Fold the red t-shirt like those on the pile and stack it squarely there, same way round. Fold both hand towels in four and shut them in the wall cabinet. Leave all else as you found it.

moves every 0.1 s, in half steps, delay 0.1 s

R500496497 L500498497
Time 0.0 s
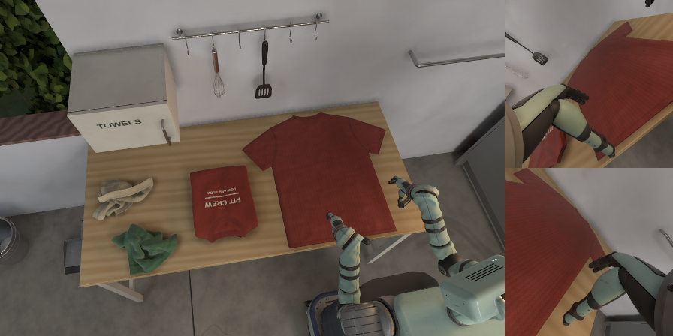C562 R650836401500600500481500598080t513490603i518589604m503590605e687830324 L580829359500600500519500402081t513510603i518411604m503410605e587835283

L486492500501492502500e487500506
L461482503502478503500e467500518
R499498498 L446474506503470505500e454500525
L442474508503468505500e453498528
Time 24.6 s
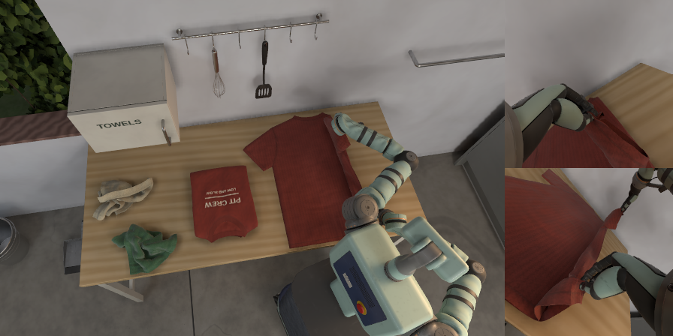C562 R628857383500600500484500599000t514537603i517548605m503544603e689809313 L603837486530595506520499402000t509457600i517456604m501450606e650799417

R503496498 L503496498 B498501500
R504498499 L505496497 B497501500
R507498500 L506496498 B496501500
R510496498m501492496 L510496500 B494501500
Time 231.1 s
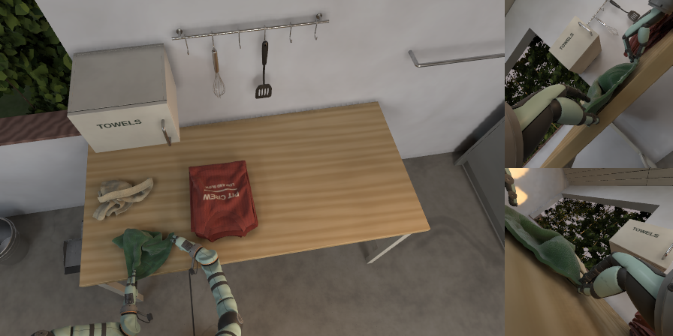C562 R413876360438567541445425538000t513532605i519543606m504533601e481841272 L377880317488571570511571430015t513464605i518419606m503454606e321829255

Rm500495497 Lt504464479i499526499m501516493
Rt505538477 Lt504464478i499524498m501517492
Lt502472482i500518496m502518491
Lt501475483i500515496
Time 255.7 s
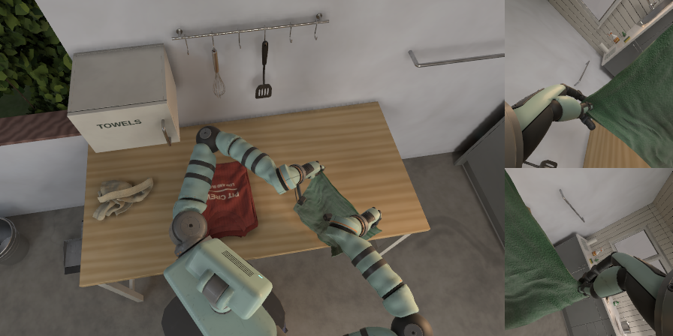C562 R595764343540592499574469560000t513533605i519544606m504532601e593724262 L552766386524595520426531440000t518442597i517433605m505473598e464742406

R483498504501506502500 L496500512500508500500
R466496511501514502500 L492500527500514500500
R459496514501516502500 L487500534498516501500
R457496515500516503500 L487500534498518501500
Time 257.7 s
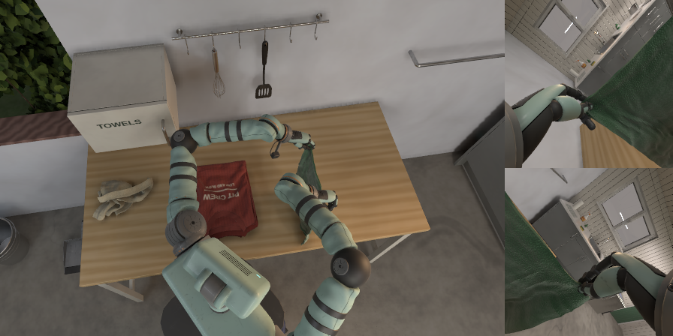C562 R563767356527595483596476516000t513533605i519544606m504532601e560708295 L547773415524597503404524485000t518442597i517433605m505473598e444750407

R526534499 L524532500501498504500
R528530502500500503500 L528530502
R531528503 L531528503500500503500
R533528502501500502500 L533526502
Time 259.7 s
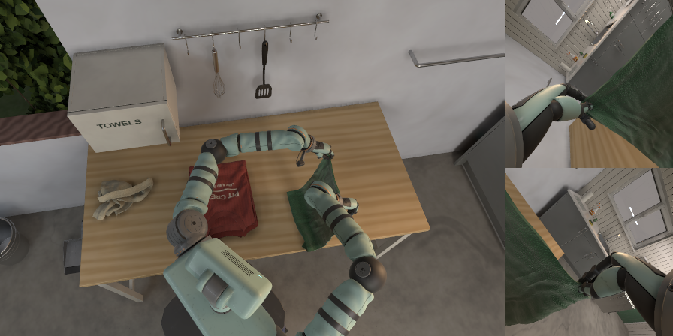C562 R584789359520596482597483516000t513533605i519544606m504532601e573727295 L568794418517599503403517485000t518442597i517433605m505473598e465761406

hold
hold
hold
hold
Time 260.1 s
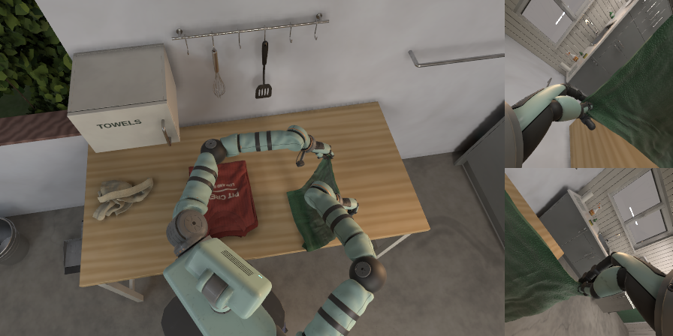C562 R584789359520596482597483516000t513533605i519544606m504532601e573727295 L568794418517599503403517485000t518442597i517433605m505473598e465762406

hold
hold
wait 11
B501499500
B507494500
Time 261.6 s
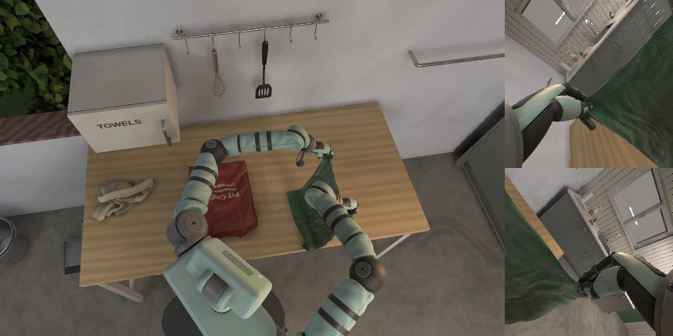C562 R584789359520596482597483516000t513533605i519544606m504532601e573727295 L568794418517599503403517485000t518442597i517433605m505473598e465762406

B518485500
B530476499
B538469499
B542465499
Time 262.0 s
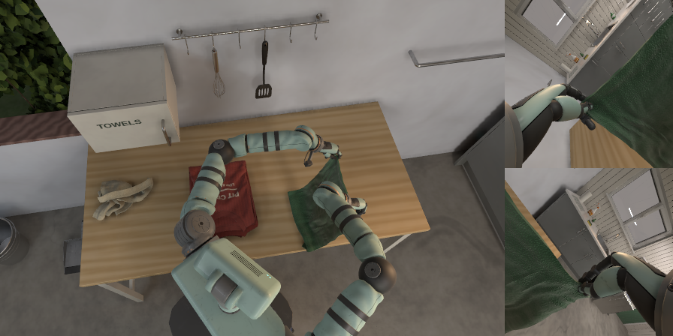C562 R598788359521596482597482516000t513533605i519544606m504532601e589727294 L582793418518598503403518485000t518442597i517433605m505473598e481762405

B542465499
B537469499
B529477499
B518486500
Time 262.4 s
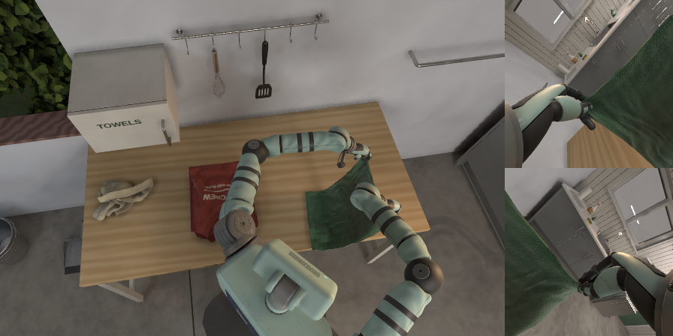C562 R622790359519596482597484516000t513533605i519544606m504532601e606727294 L606795418516599503402516485000t518442597i517433605m505473598e498762405

hold
hold
hold
hold
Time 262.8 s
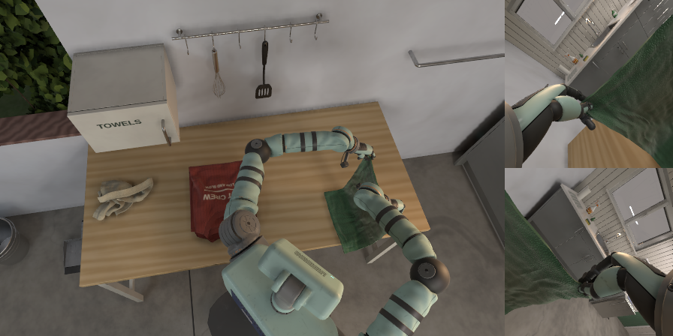C562 R621788359521596482597482516000t513533605i519544606m504532601e611726294 L605793418517598503403518485000t518442597i517433605m505473598e503761406

hold
hold
hold
hold
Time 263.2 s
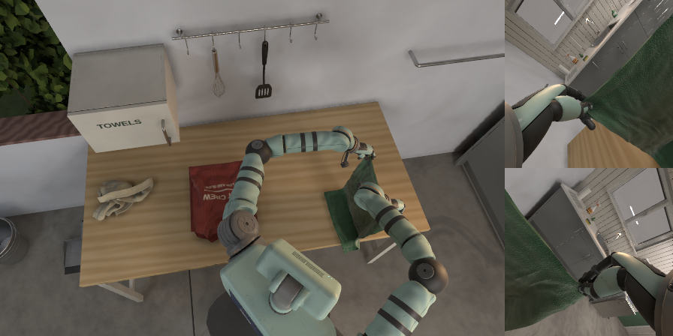C562 R623789359520596482597483516000t513533605i519544606m504532601e612727294 L607794418517599503403517485000t518442597i517433605m505473598e504762405

hold
hold
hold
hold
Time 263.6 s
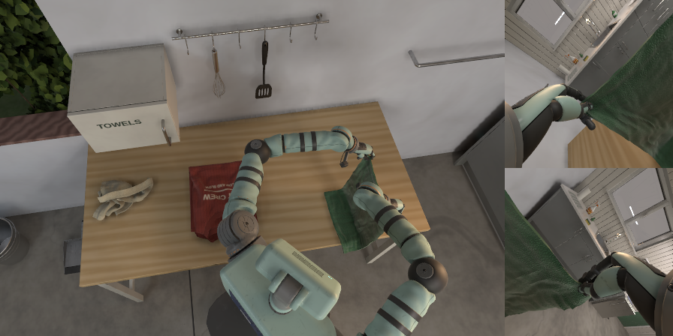C562 R622788359520596482597482516000t513533605i519544606m504532601e611726294 L606794418517598503403517485000t518442597i517433605m505473598e504761405

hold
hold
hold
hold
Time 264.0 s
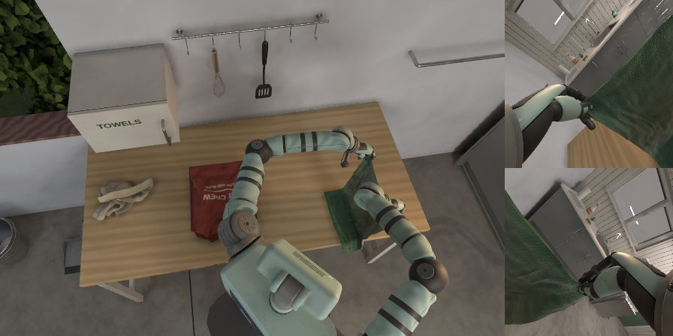C562 R623789359520596482597483516000t513533605i519544606m504532601e611727294 L607794418517599503403517485000t518442597i517433605m505473598e504762405

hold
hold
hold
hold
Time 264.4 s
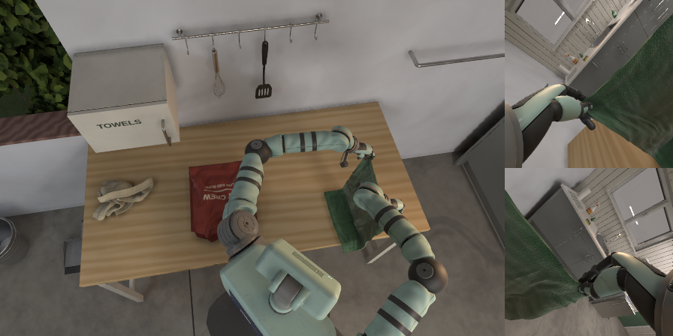C562 R622789359520596482597483516000t513533605i519544606m504532601e611727294 L606794418517599503403517485000t518442597i517433605m505473598e504762405

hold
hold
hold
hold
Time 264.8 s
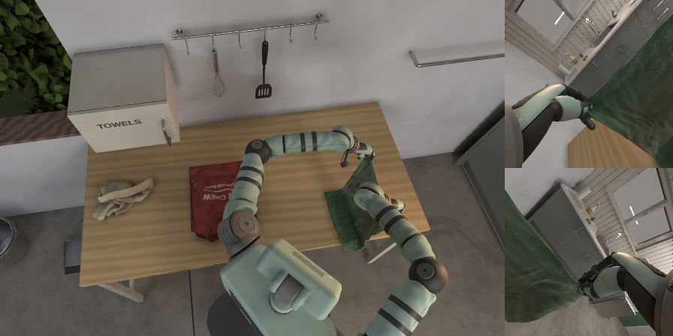C562 R622789359520596482597483516000t513533605i519544606m504532601e611727294 L607794418517599503403517485000t518442597i517433605m505473598e504761405

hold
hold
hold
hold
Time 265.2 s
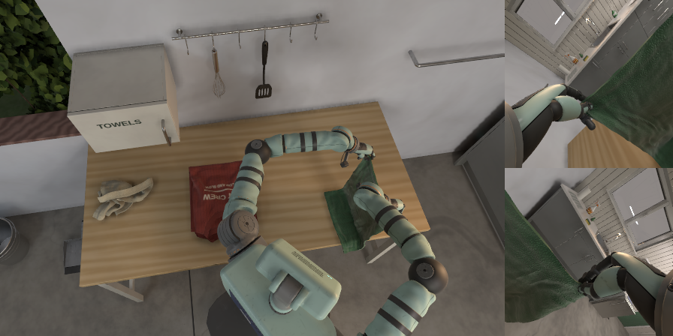C562 R622789359520596482597483516000t513533605i519544606m504532601e611727294 L607794418517599503403517485000t518442597i517433605m505473598e504762405

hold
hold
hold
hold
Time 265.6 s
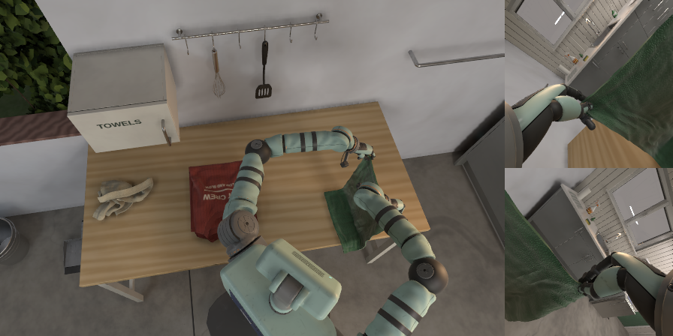C562 R622789359520596482597483516000t513533605i519544606m504532601e611727294 L607794418517599503403517485000t518442597i517433605m505473598e504762405

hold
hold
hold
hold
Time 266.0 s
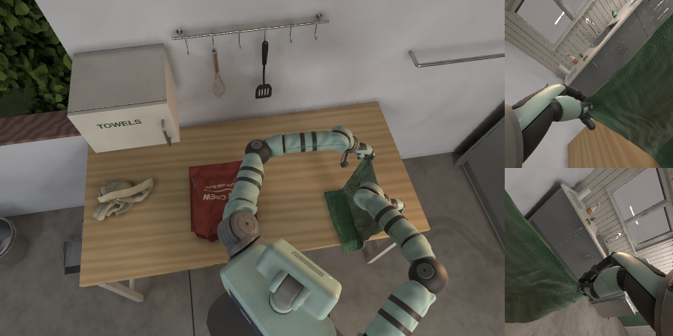C562 R622789359520596482597483516000t513533605i519544606m504532601e611727294 L607794418517599503403517485000t518442597i517433605m505473598e504762405

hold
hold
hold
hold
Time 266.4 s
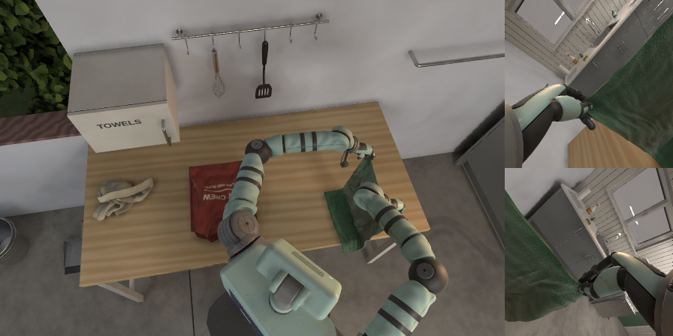C562 R622789359520596482597483516000t513533605i519544606m504532601e611727294 L607794418517599503403517485000t518442597i517433605m505473598e504762405

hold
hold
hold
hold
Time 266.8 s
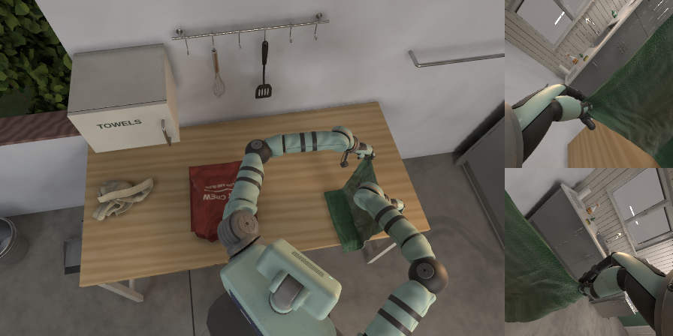C562 R622789359520596482597483516000t513533605i519544606m504532601e611727294 L607794418517599503403517485000t518442597i517433605m505473598e504762405

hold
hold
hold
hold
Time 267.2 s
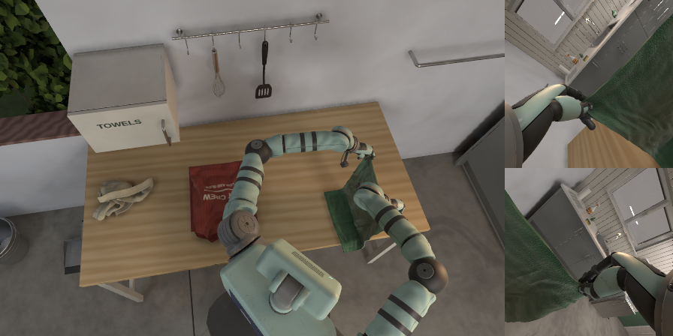C562 R622789359520596482597483516000t513533605i519544606m504532601e611727294 L607794418517599503403517485000t518442597i517433605m505473598e504762405

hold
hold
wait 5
R499496496 L499494496
R499494496e500508500 Le504508502
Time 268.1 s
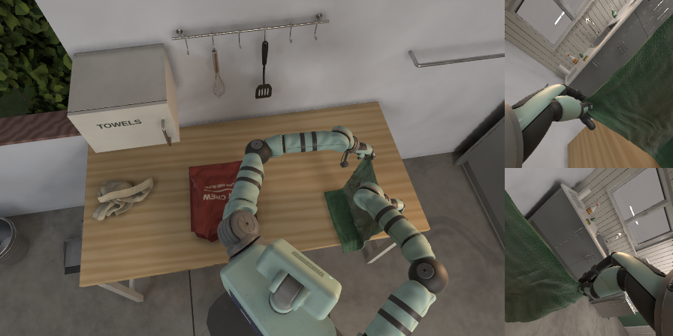C562 R622789359520596482597483516000t513533605i519544606m504532601e611726294 L607794418517599503403517485000t518442597i517433605m505473598e504761405

Re502512499 Le505512504
Re502516499 Le505516504
Re500512497 Le505514504
Re500516497 Le506520505
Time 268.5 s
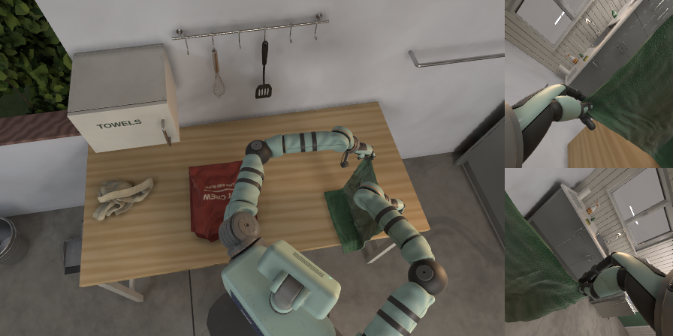C562 R622789359520596482597483516000t513533605i519544606m504532601e612729293 L607794418517599503403517485000t518442597i517433605m505473598e504764406

Re500518497 Le506522505
Re500518497 Le506520505
Re499516498 Le506518505
Re499518498 Le507520507
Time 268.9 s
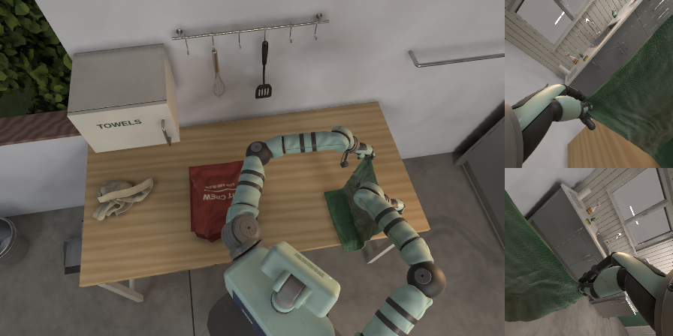C562 R622789359520596482597483516000t513533605i519544606m504532601e612731293 L607794418517599503403517485000t518442597i517433605m505473598e504768407

Re502522499 Le507524507
Re502522499 Le509524506
Re500518500 Le509518506
R499498496e500516500 Le508516504
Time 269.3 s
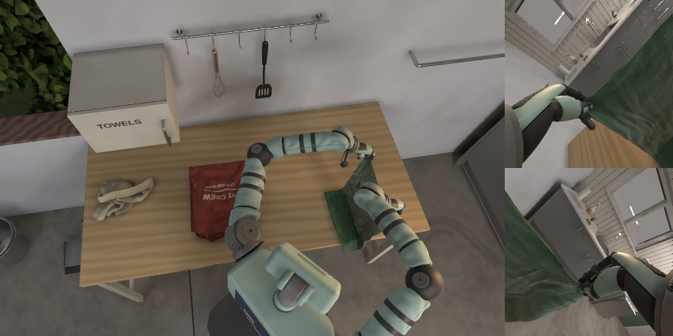C562 R622788359520596482597483516000t513533605i519544606m504531601e612736292 L607794418517599503403517485000t518442597i517433605m505473598e506773409

Re501514502 L498496497e507514503
Le508510501
L499498496
hold
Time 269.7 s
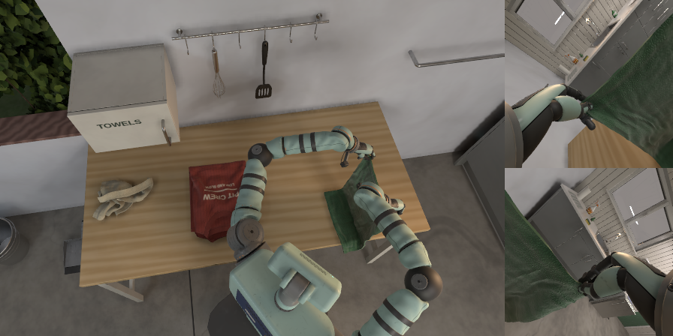C562 R622788359520596482597483516000t513533605i519544606m504531601e612737291 L606794418517599503403517485000t518442597i517433605m505473598e506775410

hold
hold
hold
R502502499 L502500499
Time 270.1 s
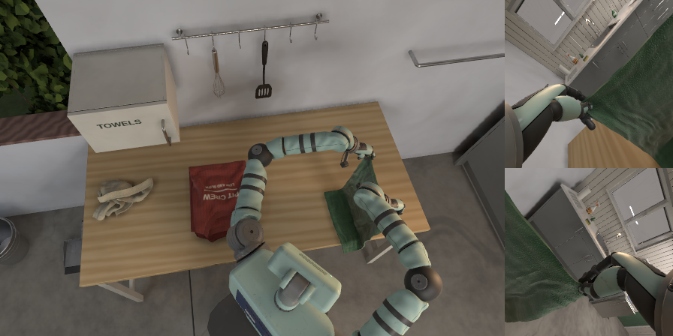C562 R622788359520596482597483516000t513533605i519544606m504531601e612737291 L607794418517599503403517485000t518442597i517433605m505473598e506775410

R513516505500500497500 L513514505502500499500
R527530511 L527528511505498497500
R534536513502500496500 L532532514507498495500
R535536515501500494500 L533534516505498497500
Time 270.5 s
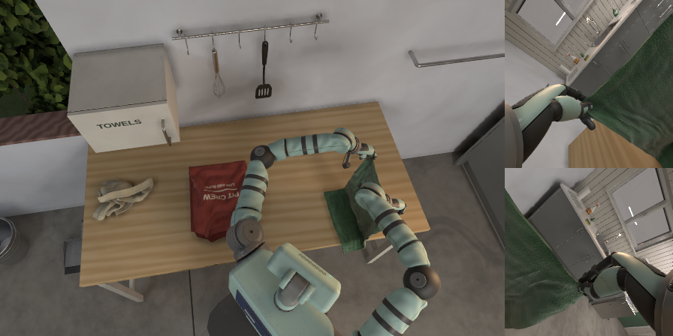C562 R627794361522596482597481516000t513533605i519544606m504531601e614742293 L611799420519598506403520485000t518442597i517433605m505473598e510779409

R532536514501500494500 L532534514505498497500
R531536513502500496500 L531532513507498495500
R530536508502500496500 L530534508504500495500
R529538504501498494500 L532538504501500494500
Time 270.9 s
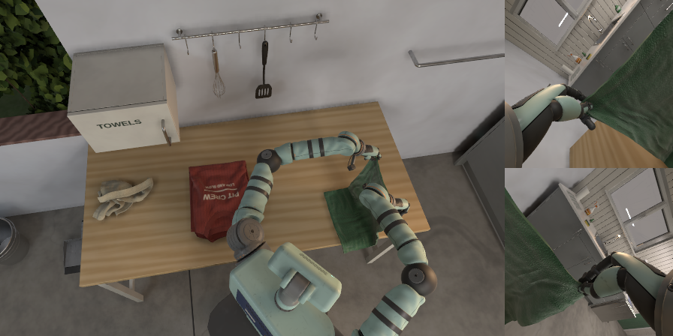C562 R634802365525595482596478515000t513533605i519544606m504531601e615748296 L618806424521597509404522484000t518442597i517433605m505473598e514782408

R530540501501498494500 L533542502501500494500
R533542502502500496500 L533542502504500495500
R533542502502500496500 L533540502504500495500
R529538499501500494500 L530538501
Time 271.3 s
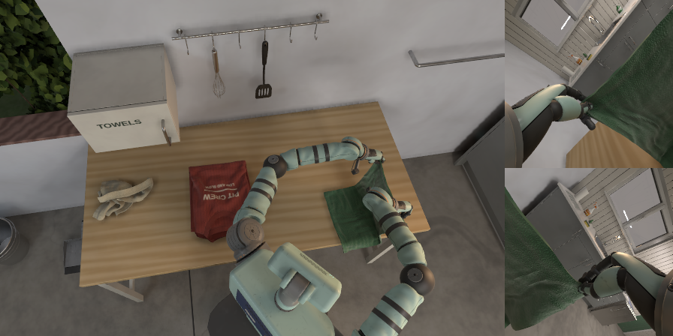C562 R641811366528595483595475515000t513533605i519544606m504531601e617756297 L626816425525596509405526485000t518442597i517433605m505473598e520788405

R516520499502500496500 L516522499500498497500
R503504498
hold
hold
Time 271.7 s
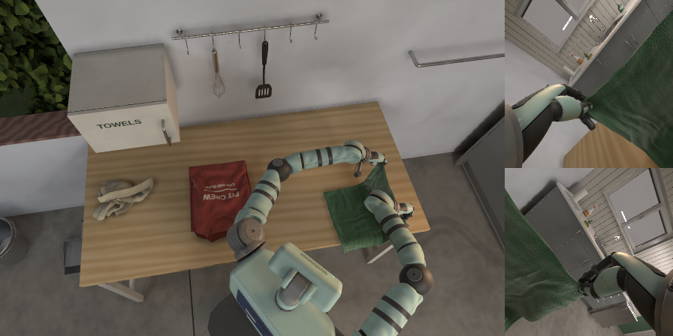C562 R644816367530594484595472515000t513533605i519544606m504531601e618760298 L629820425526596510405527484000t518442597i517433605m505473598e524791403

hold
hold
R502498496 L502496496
R502498496 L502496496
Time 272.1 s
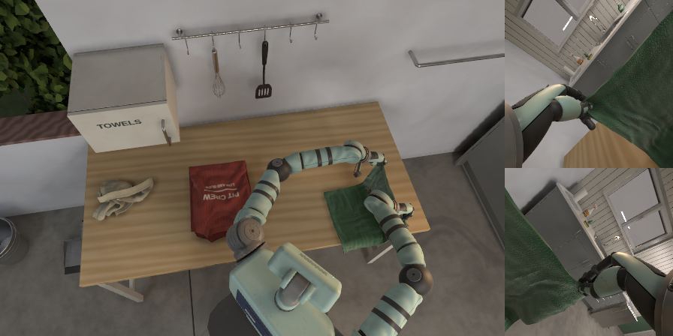C562 R645816367530594484595472515000t513533605i519544606m504531601e618760297 L629820425526596510405527484000t518442597i517433605m505473598e524791403

L500496497
hold
hold
hold
R487516495 L487514495497502500500
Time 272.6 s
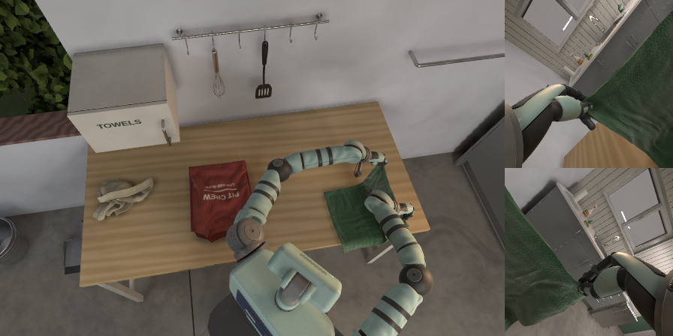C562 R645816367530594484595472515000t513533605i519544606m504531601e618760297 L629820426526596510405527484000t518442597i517433605m505473598e524791403

R473534492503498500500 L471530493
R465540492 L467534494496502498500
R465540492503500500500 L467534494
R468540493503500500500 L467536494496500501500
